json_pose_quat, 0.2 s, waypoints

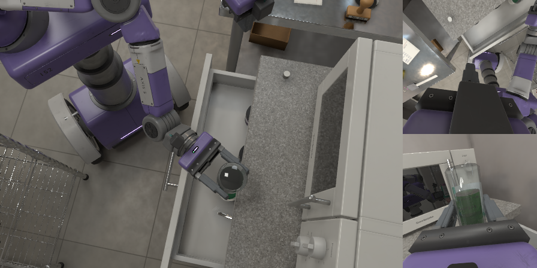R 627 104 240, 95 26 16, 27 -96 -5, 60. L 378 295 371, 0 0 -100, 0 -100 0, 0. Camera 675 -11 1040, -22 14 -97, 56 83 0
{"right": {"position": [0.627, 0.104, 0.240], "rotation": [0.123, -0.643, -0.069, -0.753], "gripper": 0.060}, "left": {"position": [0.378, 0.295, 0.371], "rotation": [0.000, 1.000, 0.000, -0.001], "gripper": 0.000}}

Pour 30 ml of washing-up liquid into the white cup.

{"right": {"position": [0.629, 0.097, 0.265], "rotation": [0.145, -0.644, -0.042, -0.750], "gripper": 0.050}, "left": {"position": [0.377, 0.295, 0.371], "rotation": [0.000, 1.000, 0.000, 0.000]}}
